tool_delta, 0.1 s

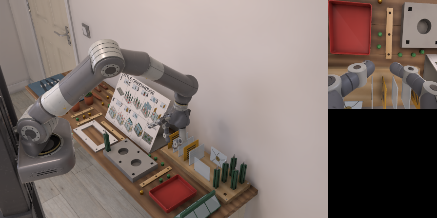R 11 995 1192, -21 97 -8, -62 -7 78, 24, tips 0 -25 176, 30 124 157, 0 23 178, -30 125 157. Camera 2026, -1 57 82, 100 2 0

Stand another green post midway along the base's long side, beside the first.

R478453493499494499499t500501500i500499501m500500500r500500500
